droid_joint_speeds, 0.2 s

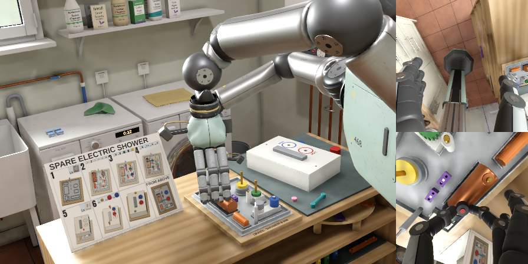R joints 53 87 -77 92 -66 0 26, 374 -578 93, 0 4 -100, 37 93 4, 16, tips 0 -17 143, 23 78 145, 0 17 145, -23 77 145. L joints 138 3 -116 94 -63 46 -89, 484 -29 438, 0 0 -100, 0 -100 0, 126, tips 0 76 145, 23 -74 147, 0 -74 147, -23 -74 147. Torso joints 908. Base. Camera 604 825 903, -11 -92 -38, -99 15 -6

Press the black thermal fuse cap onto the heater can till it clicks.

[0.01, 0.02, 0.01, 0.03, -0.01, 0.00, 0.01, 0.97, 0.000, -0.103, 0.042, 0.000, 0.000, 0.000, 0.000, 0.159, 0.086, 0.000, 0.000, 0.000, 0.00, 0.02, 0.01, 0.03, 0.00, -0.01, 0.01, 0.00, 0.000, 0.000, 0.000, 0.000, 0.000, 0.000, 0.000, 0.000, 0.000, 0.000, 0.000, 0.000, 0.001, 0.000, 0.000, 0.00]
